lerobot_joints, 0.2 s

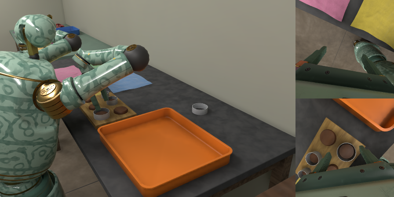R joints 135 27 -94 139 -114 116 -57, 383 -123 91, 18 -21 -96, -79 -62 -1, 88. L joints 122 -5 69 134 25 120 6, 276 469 133, 0 0 -100, 0 -100 0, 110. Torso joints 124. Base. Camera -148 -1113 606, 57 71 -41, 77 -64 -4
{"right_j1.pos": 134.6, "right_j2.pos": 26.8, "right_j3.pos": -93.6, "right_j4.pos": 138.7, "right_j5.pos": -114.5, "right_j6.pos": 115.7, "right_j7.pos": -56.9, "right_grip.pos": 80, "left_j1.pos": 122.3, "left_j2.pos": -4.7, "left_j3.pos": 68.6, "left_j4.pos": 134.2, "left_j5.pos": 24.9, "left_j6.pos": 120.2, "left_j7.pos": 5.8, "left_grip.pos": 100, "t1.pos": 124.3, "forward.pos": 0.0, "left.pos": 0.0, "turn_left.pos": 0.0}

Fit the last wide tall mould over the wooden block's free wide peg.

{"right_j1.pos": 139.4, "right_j2.pos": 31.6, "right_j3.pos": -94.5, "right_j4.pos": 135.0, "right_j5.pos": -112.4, "right_j6.pos": 116.6, "right_j7.pos": -68.4, "right_grip.pos": 80, "left_j1.pos": 122.2, "left_j2.pos": -4.8, "left_j3.pos": 68.5, "left_j4.pos": 134.2, "left_j5.pos": 24.9, "left_j6.pos": 120.2, "left_j7.pos": 5.8, "left_grip.pos": 100, "t1.pos": 124.3, "forward.pos": 0.0, "left.pos": 0.0, "turn_left.pos": 0.0}
